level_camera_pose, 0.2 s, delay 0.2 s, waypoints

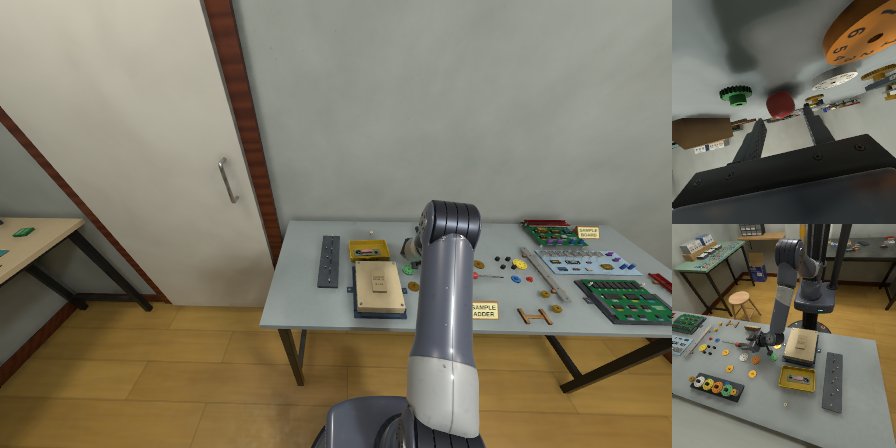R 457 665 524, 88 48 -3, 3 1 100, 55. Base. Camera 1505, 0 64 77, 100 0 0
R614666381588548497503501600055 B500500500

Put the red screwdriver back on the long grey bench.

R613651378588548498502500600055
